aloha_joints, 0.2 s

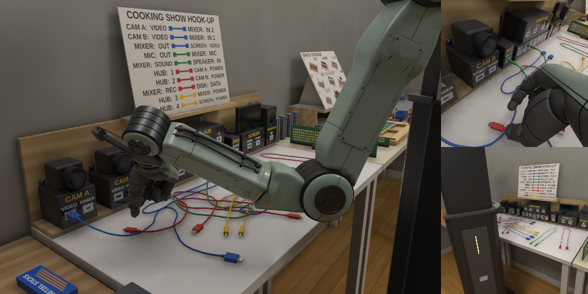R joints 15 15 102 -44 -109 106, 534 -279 73, 32 -23 -92, -65 -76 -4, 9, tips 14 37 148, 27 78 150, 8 53 89, -13 49 80. Torso joints 644. Base. Camera 624 500 426, -33 -90 -27, -94 35 -1
[0.264, 0.270, 1.785, -0.760, -1.902, 1.844, 0.08, 0.014, 0.037, 0.148, 0.027, 0.078, 0.150, 0.008, 0.053, 0.089, -0.013, 0.049, 0.080, 0.644, 0.000, 0.000, 0.000]

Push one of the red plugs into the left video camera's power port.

[0.264, 0.271, 1.784, -0.760, -1.903, 1.844, 0.37, 0.016, 0.009, 0.151, 0.023, 0.107, 0.152, 0.008, 0.053, 0.089, -0.013, 0.049, 0.080, 0.643, 0.000, 0.000, 0.000]
